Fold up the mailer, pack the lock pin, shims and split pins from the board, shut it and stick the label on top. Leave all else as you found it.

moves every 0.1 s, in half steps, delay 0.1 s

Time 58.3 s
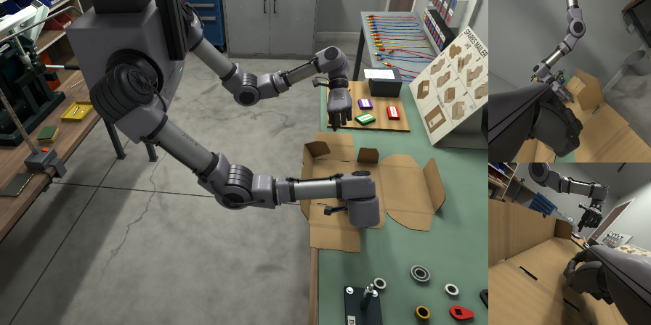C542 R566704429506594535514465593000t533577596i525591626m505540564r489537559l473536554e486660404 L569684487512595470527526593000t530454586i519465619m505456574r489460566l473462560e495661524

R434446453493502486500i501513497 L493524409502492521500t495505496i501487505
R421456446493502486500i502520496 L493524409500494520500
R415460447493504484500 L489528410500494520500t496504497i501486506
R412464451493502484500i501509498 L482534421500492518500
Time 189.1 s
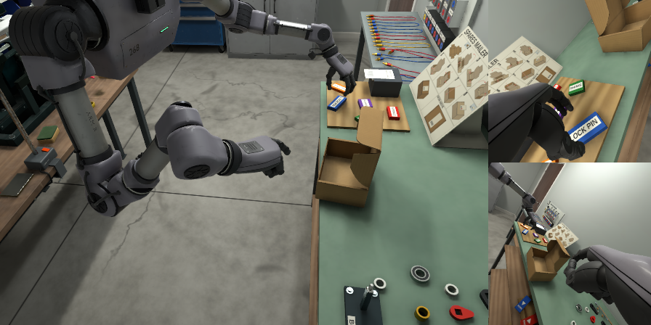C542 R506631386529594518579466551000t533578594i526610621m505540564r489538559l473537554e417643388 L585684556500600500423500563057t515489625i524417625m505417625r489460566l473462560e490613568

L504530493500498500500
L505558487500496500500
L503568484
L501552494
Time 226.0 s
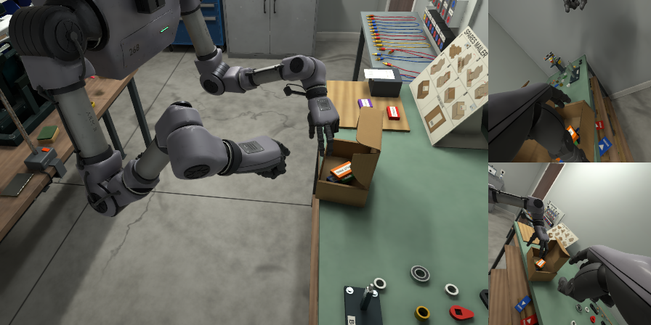C542 R506631386529594518579466551047t524523627i526606624m505564617r489545605l474536586e417643388 L548672458504598480480520596096t515512623i526394624m505394626r489460566l473462559e470644518

Rt493476496m500527502l489554506
Rm500509499l494527494
Rr499507499l498509496
Rl499506497
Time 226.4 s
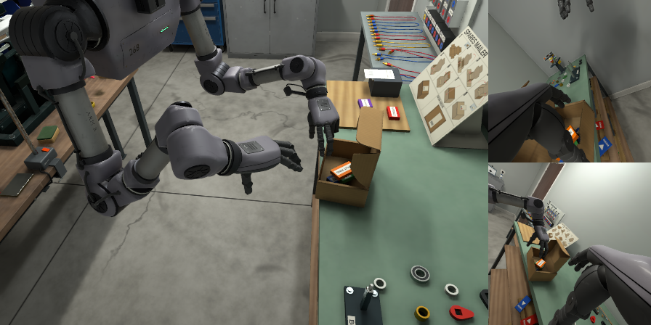C542 R506631386529594518579466551096t515489624i526605624m505604625r484603622l462596606e417643388 L548672458504598480480520596096t515512623i526394624m505394626r489460566l473462559e470644518

Rm500501500 B500503499
B498510497
B497520494
B495530490
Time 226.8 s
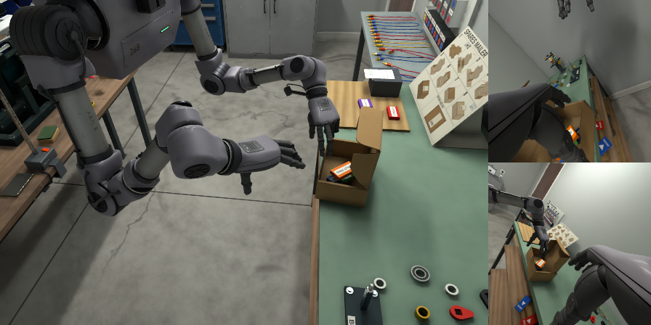C542 R506630387529594518579466550096t515488623i526605624m505606625r484607622l460602603e417643392 L549672460504598480481521596096t515512623i526394624m505394626r489460566l473462559e471644521

B494539487
B493547485
B493554483
B492561481
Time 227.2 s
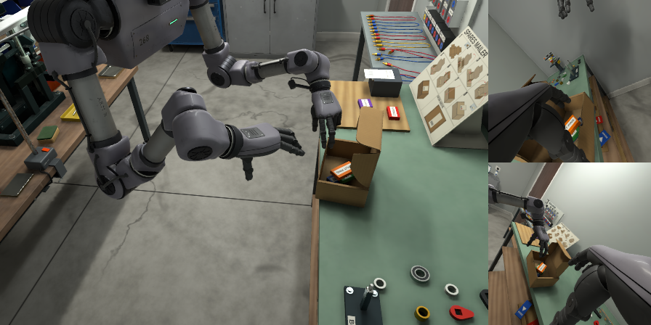C542 R508631398530594517581466548096t515488623i526605624m505606625r484607622l460602603e418643404 L552672469503598480484520597096t515512623i526394624m505394626r489460566l473462559e476644532

B491566479
B490568478
B490570477
B490573476
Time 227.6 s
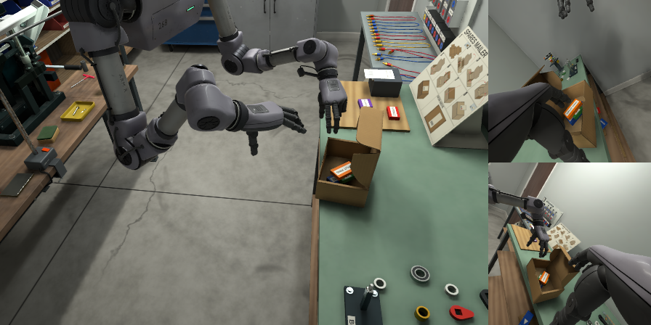C542 R512631419531594516583465543096t515488623i526605624m505606625r484607622l460602603e423643430 L561672488502598480490520597096t515512623i526394624m505394626r489460566l473462559e488644554

B490573476
B490571477
B491566479
B492563480
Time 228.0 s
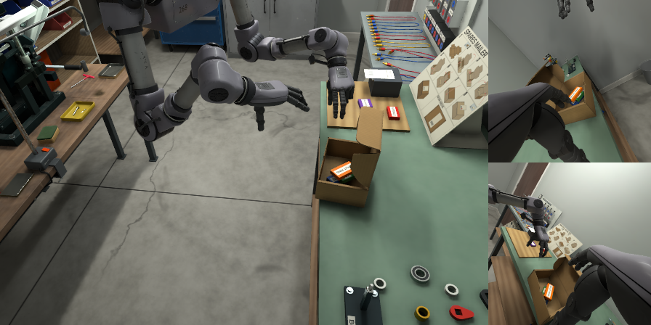C542 R517631442532594513586465537096t515488623i526605624m505606625r484607622l460602603e429643459 L571672507501598480496520598096t515512623i526394624m505394626r489460566l473462559e503644578

B492557481
B493551483
B494543486
B495534489
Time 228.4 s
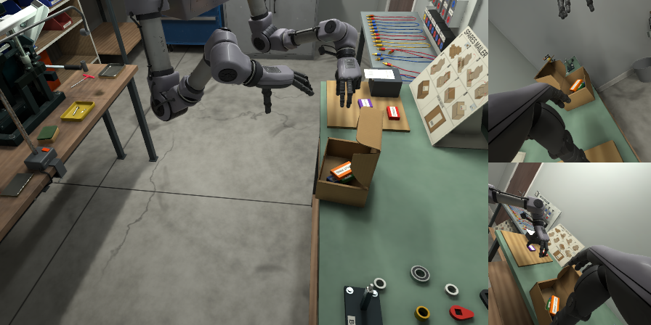C542 R524631462532594511588466532096t515488623i526605624m505606625r484607622l460602603e437643486 L581672524499598480502520598096t515512623i526394624m505394626r489460566l473462559e519644600

B496525492
B497515495
hold
hold
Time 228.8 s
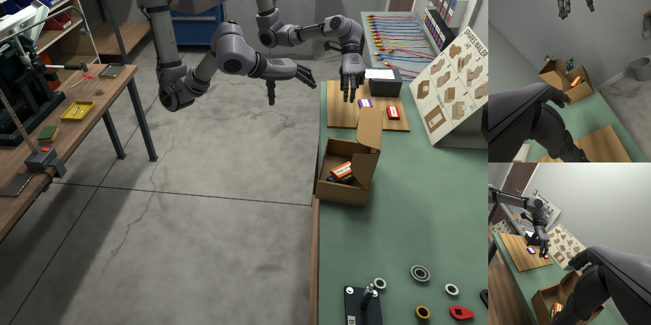C542 R526631469533594511589466530096t515488623i526605624m505606625r484607622l460602603e440643493 L585672529499598480504520598096t515512623i526394624m505394626r489460566l473462559e523644605

hold
hold
hold
hold
